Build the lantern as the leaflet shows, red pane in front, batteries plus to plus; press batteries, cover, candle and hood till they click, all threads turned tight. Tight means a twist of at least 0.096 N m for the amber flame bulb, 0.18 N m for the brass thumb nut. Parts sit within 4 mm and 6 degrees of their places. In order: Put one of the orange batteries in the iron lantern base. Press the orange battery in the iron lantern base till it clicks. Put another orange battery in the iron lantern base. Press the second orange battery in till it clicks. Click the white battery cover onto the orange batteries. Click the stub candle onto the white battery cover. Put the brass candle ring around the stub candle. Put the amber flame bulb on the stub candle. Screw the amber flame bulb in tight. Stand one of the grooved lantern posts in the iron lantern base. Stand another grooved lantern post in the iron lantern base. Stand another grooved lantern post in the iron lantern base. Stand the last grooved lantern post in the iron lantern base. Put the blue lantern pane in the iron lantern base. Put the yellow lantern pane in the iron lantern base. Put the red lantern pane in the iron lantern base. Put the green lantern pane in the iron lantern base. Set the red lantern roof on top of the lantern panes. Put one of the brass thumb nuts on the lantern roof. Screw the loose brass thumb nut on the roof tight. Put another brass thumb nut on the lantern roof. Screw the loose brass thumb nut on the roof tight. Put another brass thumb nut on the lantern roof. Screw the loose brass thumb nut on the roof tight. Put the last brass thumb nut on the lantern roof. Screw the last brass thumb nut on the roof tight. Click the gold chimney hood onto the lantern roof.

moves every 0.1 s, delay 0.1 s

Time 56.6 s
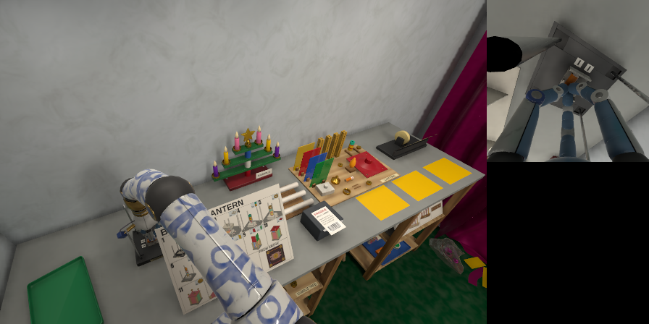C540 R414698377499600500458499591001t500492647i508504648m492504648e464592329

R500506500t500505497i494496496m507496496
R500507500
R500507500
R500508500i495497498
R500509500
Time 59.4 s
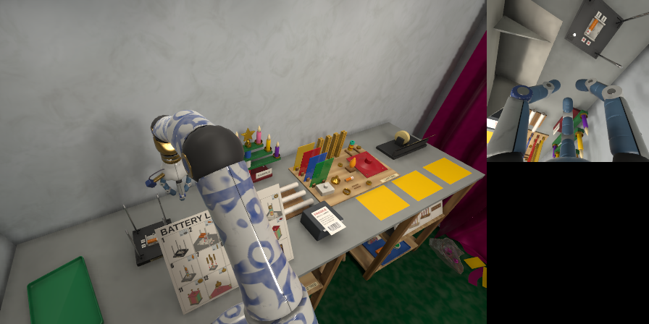C540 R449649389498600500456499590029t500478647i520511646m481511647e489559324

R553493517
R553493517500499499500
R553492517
R552492517
R552492517
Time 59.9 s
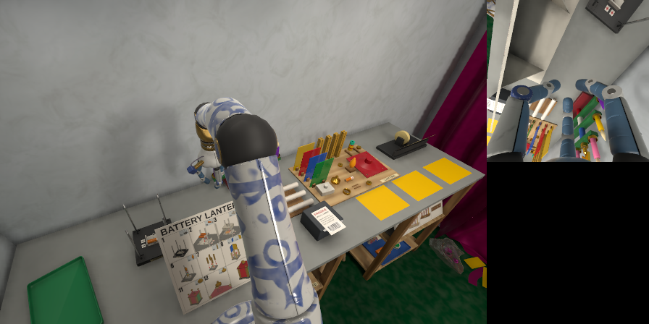C540 R477644398499600500456499590029t500478647i520511646m481511647e502555325

R553492517
R553493517
R552494517500499500500
R552497518
R552502519
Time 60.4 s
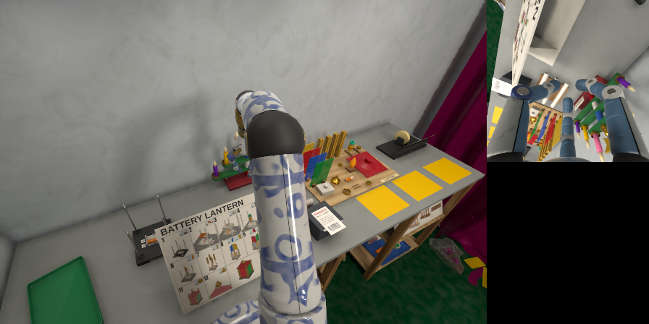C540 R506639408499600500455499589029t500478647i520511646m481511647e513556329

R550512519500500499500
R547520520
R544528520
R542533520501499500500
R540535520
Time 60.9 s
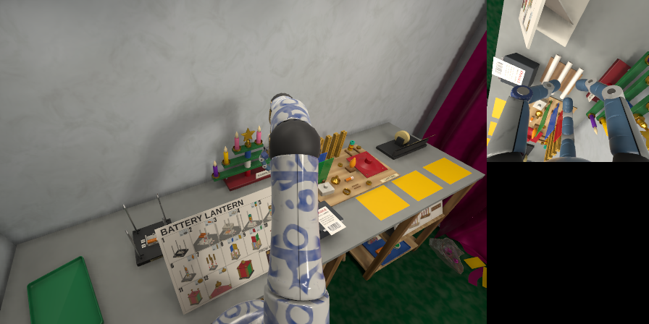C540 R533650419499600500454500589029t500478647i520511646m481511647e526569341

R538534519501499499500
R529527515
R519519510
R509509505
hold
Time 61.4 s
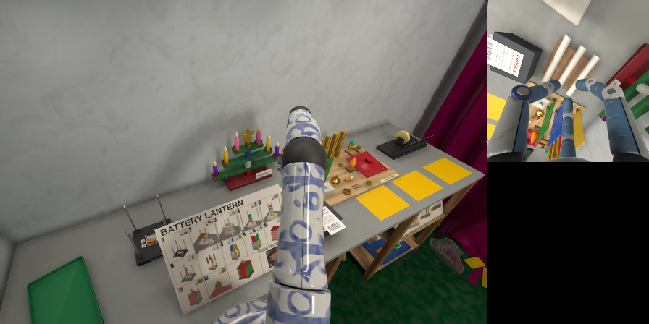C540 R547662426500600500453500588029t500478647i520511646m481511647e532581348

hold
hold
hold
hold
B500497500
B500491500
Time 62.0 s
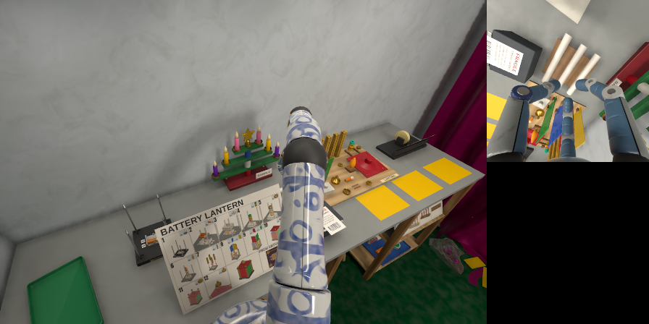C540 R547662426500600500453500588029t500478647i520511646m481511647e533582348

R501502500 B500484500
B500477500
B500470500
B500465499
B501460499
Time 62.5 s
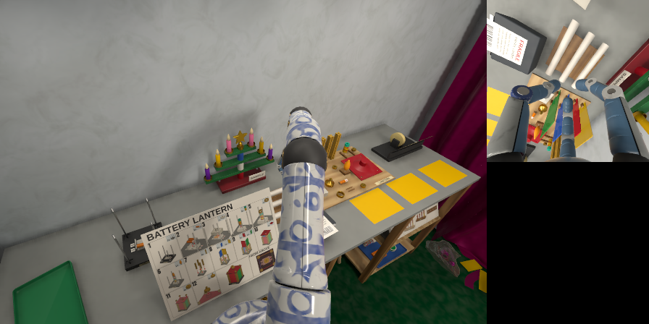C540 R547662426500600500453500588029t500478647i520511646m481511647e533582348

B501455500
B500451500
B500448499
B500445499
B500444499
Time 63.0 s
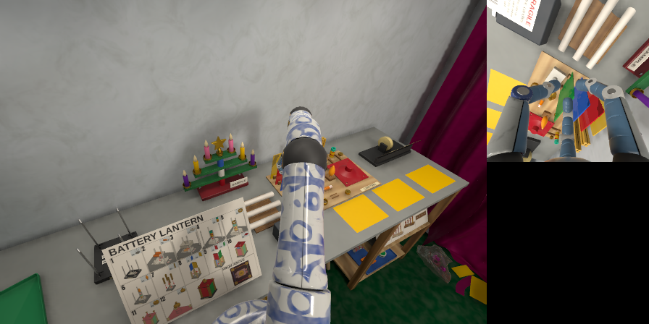C540 R547662426500600500453500588029t500478647i520511646m481511647e530582347

B500443499
B501444500
B501445500
B500448499
B500451499
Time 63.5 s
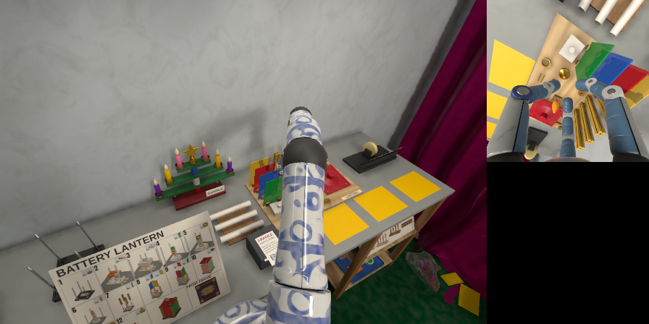C540 R547662426500600500453500588029t500478647i520511646m481511647e530582346

B500454500
B500459500
B500464500
B501470500
B501476500
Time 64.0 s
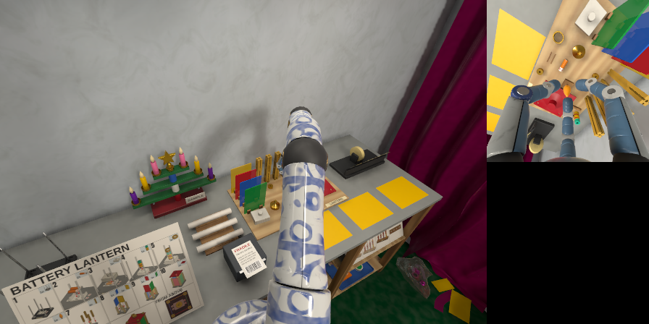C540 R547662426500600500453500588029t500478647i520511646m481511647e531582347

B500483499
B500490499
hold
hold
hold
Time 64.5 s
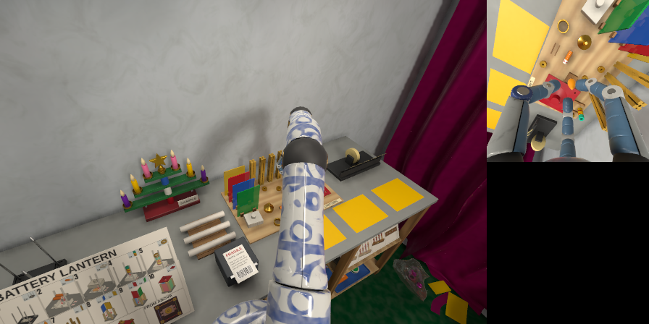C540 R547662426500600500453500588029t500478647i520511646m481511647e533582348

hold
hold
hold
R499513499
R498528498
R497541498
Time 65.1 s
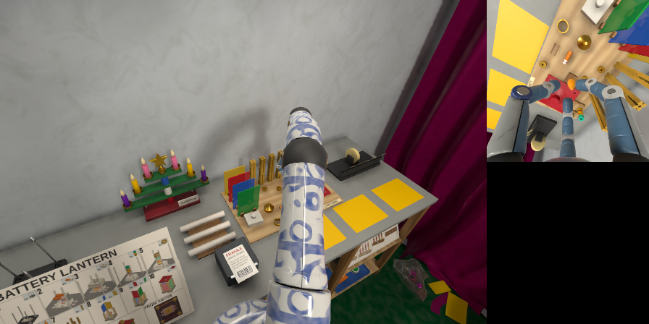C540 R547664426500600500453500588029t500478647i520511646m481511647e533582348

R496547498
R496551497
R496549497
R497538498
R498525499500500500500
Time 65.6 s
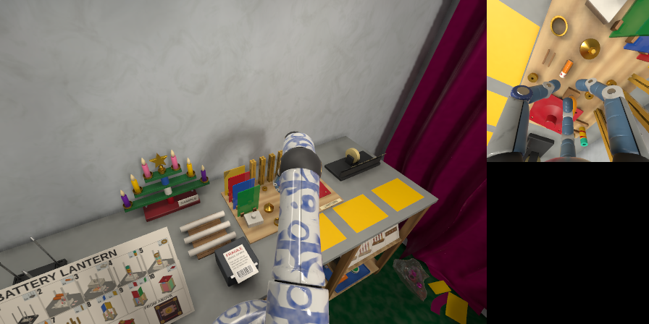C540 R545690425500600500453500589029t500478647i520511646m481511647e532594353

R499513499
hold
hold
hold
hold
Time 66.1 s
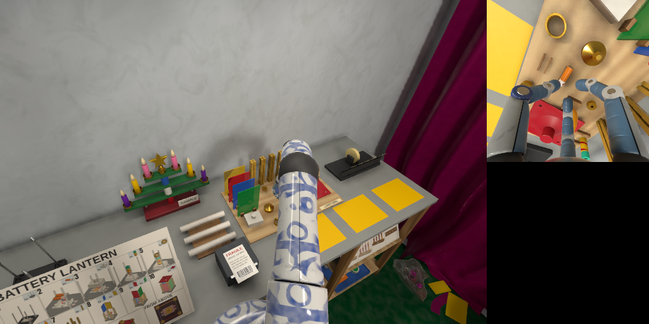C540 R544695424500600500454500589029t500478647i520511646m481511647e532595353

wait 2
R501513500
R501524500
R501527500
R500524500
R500517499
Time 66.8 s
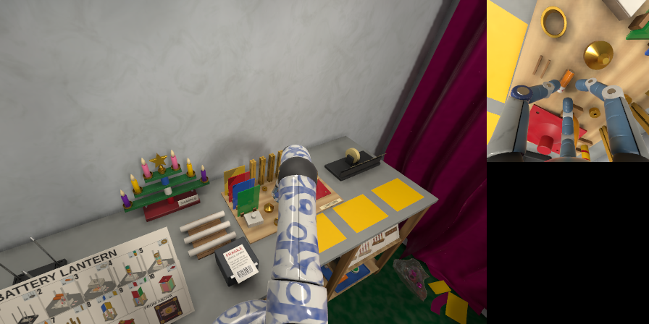C540 R545702424500600500454500589029t500478647i520511646m481511647e533601354

R500510500
R500505500
hold
hold
Rt500503500i498499500m503498500
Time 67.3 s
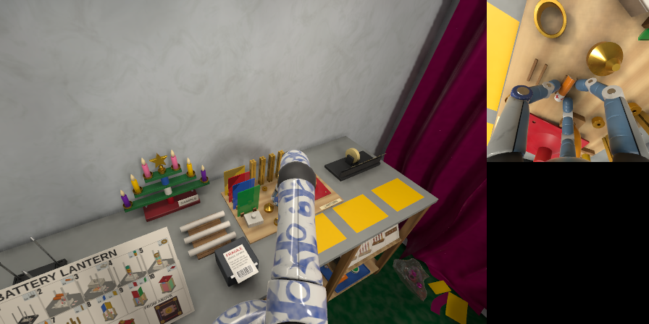C540 R545707424500600500454500589029t500478647i520511646m481511647e533604355

Rt500505500i496498500m505497500
Rt500505500
Rt500500499i496498500m505497500
Rt500499499i496498500m505497499
Ri496498500m505497499
Ri496498500m505497499
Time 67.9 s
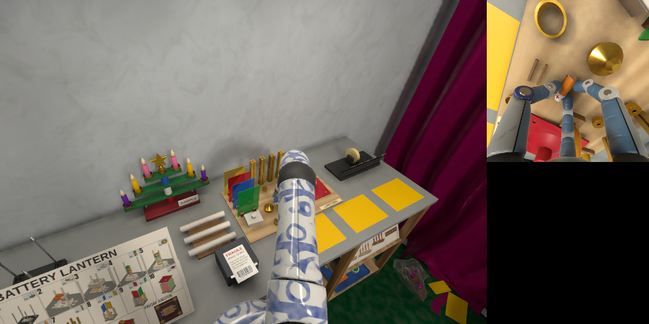C540 R545707424500600500454500589020t500480646i515509646m486508647e533604355

Ri496498500m500499500
Ri496497500
Ri495497500
Ri495496499
Ri494496499
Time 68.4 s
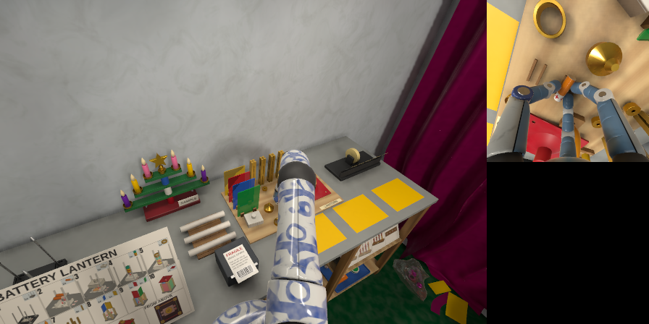C540 R545707425500600500454500589015t500479646i510507648m488507647e533604355

Ri494495499
Ri496496499m501499500
Rt500503499i495495496m505497497
Rt500504499i494494495m507496497
Rt500505499
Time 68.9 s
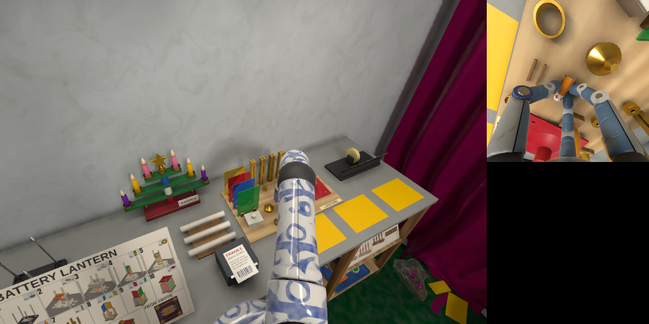C540 R544707425500600500454500589012t500479646i506507647m489507646e533604355

Ri496494497m504496498
Rt500505498m502496498
Ri497493497m502495498
hold
R501500499
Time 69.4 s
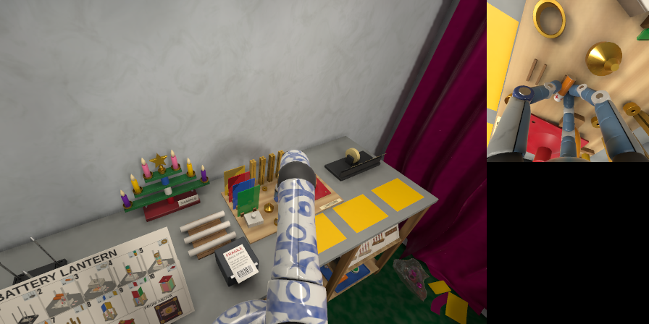C540 R545707425500600500454500589010t500480646i506507647m491507646e533604355

R501496499
R500489498
R494476491
R486468484499501500500
R479468474499501499500
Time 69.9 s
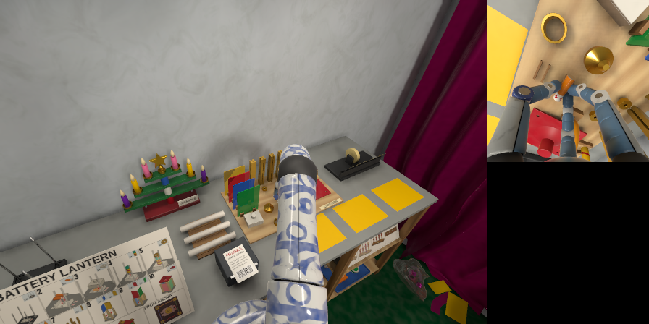C540 R542698421500600500454500589009t500480646i505505646m491505646e531593353

R474471467498501499500i498495498m501497499
R470473463497500499500
R469474464497500499500
R466475468
R462476472497501499500
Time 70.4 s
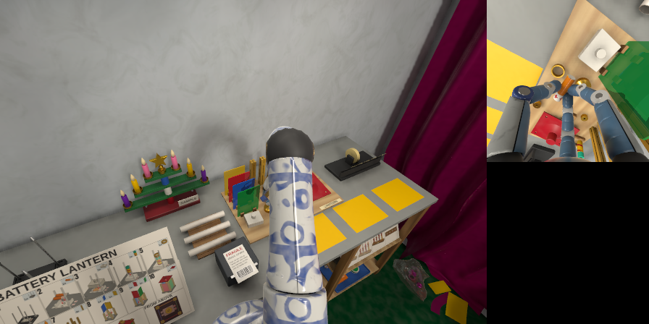C540 R528685405502600498454503589009t500479646i506505646m491505646e523573344

R457478478
R452481485497501500500
R450483492
R449484497498500499500
R449485499498500499500
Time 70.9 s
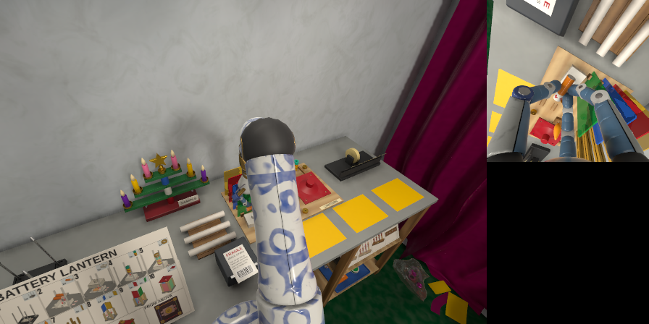C540 R504673396503600495456506589009t500479646i506505646m491505646e511562335

R448486499498500499500
R449486499
R449486499498501500500
R449486499
R449486499499500499500
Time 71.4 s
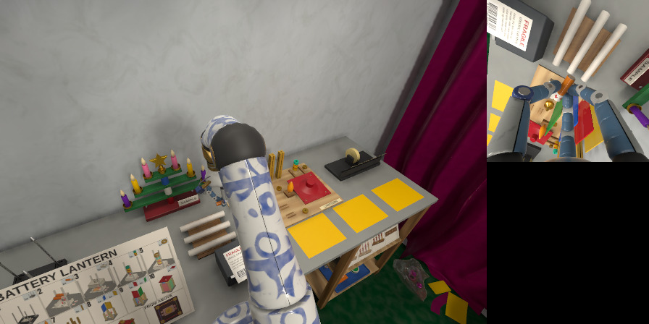C540 R477665395505600491456510589009t500479646i506505646m491505646e498563333

R449486499499500499500
R448486499499500500500
R448486499498500500500
R448486499
R448488499499501500500
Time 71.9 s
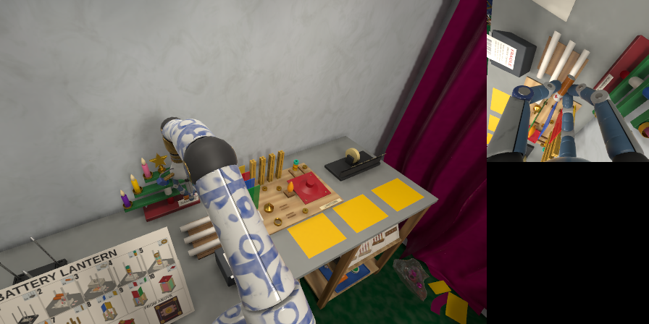C540 R449656394506599489457513589009t500479646i506505646m491505646e486571333

R451492499499501500500
R467502499
R485511500500500500500
R496510501
hold
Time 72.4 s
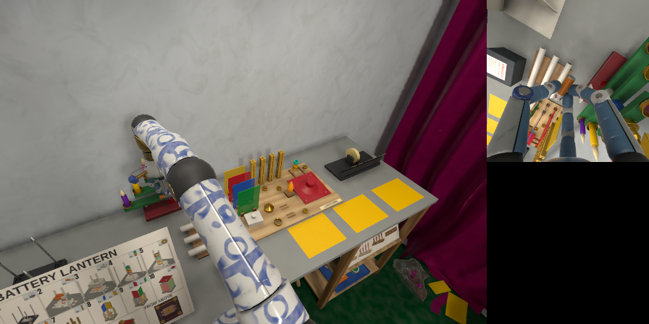C540 R431656393507599488458514589009t500479646i506505646m491505646e475585335

hold
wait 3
R501501500
hold
hold
hold
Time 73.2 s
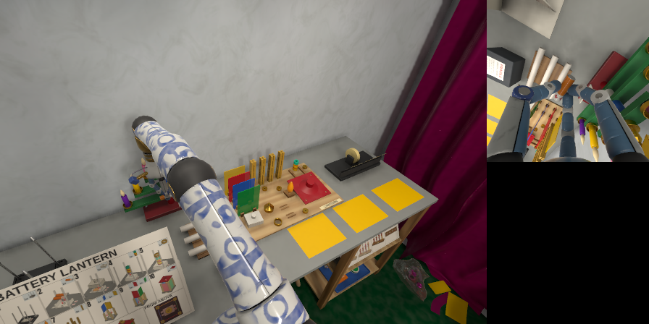C540 R432656393506599488458514589009t500479646i506505646m491505646e475585335

B500501500
B500504500
B500510500
B500516500
B500521500
B500526500
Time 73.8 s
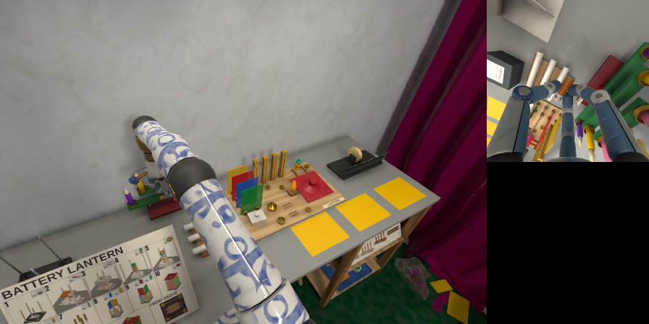C540 R432656393506599488458514589009t500479646i506505646m491505646e476585336

B500531501
B499535501
B499539500
R501500500 B500543500
B500547501
